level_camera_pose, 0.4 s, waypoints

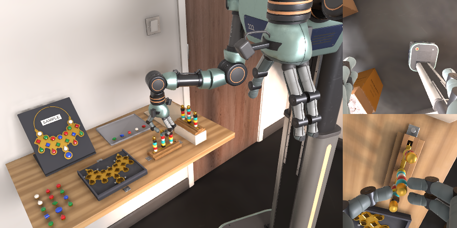R -92 648 983, 0 100 0, 85 0 -52, 19, tips 0 -18 129, 12 18 130, -12 18 130. L 163 244 427, 0 100 0, -29 0 96, 126, tips 0 75 145, 12 -74 147, -12 -74 147. Base. Camera 739, -4 49 87, 100 8 0
R477662496500600500585500448019t500500500i500500500m500500500 L541561357500600500471500596126t500500500i500500500m500500500 B500500500

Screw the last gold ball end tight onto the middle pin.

R478662495500600500598500481018i500499500
